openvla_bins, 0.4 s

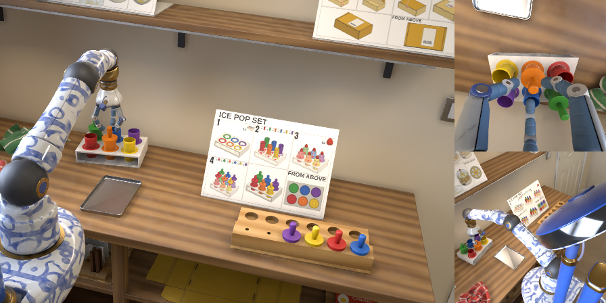R -422 -94 1782, -7 86 50, -85 -31 42, 42, tips 0 -29 146, 25 15 146, -25 15 147. Base. Camera 957, 8 -87 -48

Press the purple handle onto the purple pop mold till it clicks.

173 135 95 128 132 125 79 128 127 128 128 128 128 128 128 128 128 128 128
